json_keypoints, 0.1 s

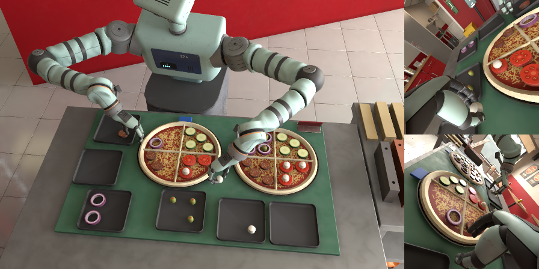R 476 -70 75, 1 0 -100, 30 95 0, 41, tips 12 12 105, 18 66 106, 4 67 106. L 583 259 75, 1 0 -100, -64 77 0, 19, tips 13 -23 105, 18 -55 105, 3 -55 105. Base. Camera 1321 387 1140, -64 -16 -75, -23 97 -1
{"right": {"points": [475.0, -70.3, 194.7, 466.7, -99.3, 74.5, 485.4, -40.7, 74.8], "thumb": [12.4, 12.3, 104.6], "index": [17.7, 65.9, 105.5], "middle": [3.8, 66.9, 105.7]}, "left": {"points": [582.3, 259.2, 195.2, 570.8, 274.2, 75.2, 595.5, 244.5, 75.3], "thumb": [12.9, -23.4, 104.7], "index": [18.2, -54.6, 104.8], "middle": [3.1, -54.6, 105.2]}, "base": [0.0, 0.0, 0.000]}

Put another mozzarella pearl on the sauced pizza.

{"right": {"points": [452.9, -104.4, 190.7, 446.6, -134.7, 70.7, 458.9, -74.2, 70.7], "thumb": [12.6, 12.8, 104.6], "index": [17.6, 65.4, 105.5], "middle": [3.8, 67.0, 105.7]}, "left": {"points": [543.1, 229.1, 194.6, 536.6, 238.9, 74.6, 549.2, 219.0, 74.6], "thumb": [12.9, -27.3, 103.6], "index": [18.1, -53.3, 104.4], "middle": [3.2, -52.7, 104.5]}, "base": [0.0, 0.1, 0.000]}
